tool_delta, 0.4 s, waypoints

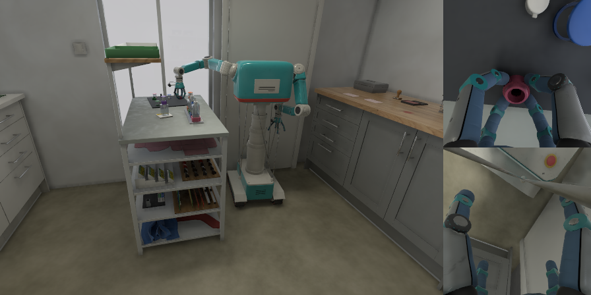R 521 776 2093, 0 100 -1, 8 1 100, 126, tips 0 -73 123, 72 0 123, 0 72 123, -72 0 123. L -342 482 2049, 0 100 0, -96 0 27, 30, tips 0 21 123, 23 0 124, 0 -22 123, -21 0 124. Base. Camera 1356, 1 42 91, 100 -2 0

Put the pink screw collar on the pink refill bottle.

R500500500 L501500498500500500481t500483490i473500485m500526486r527500484 B500500500
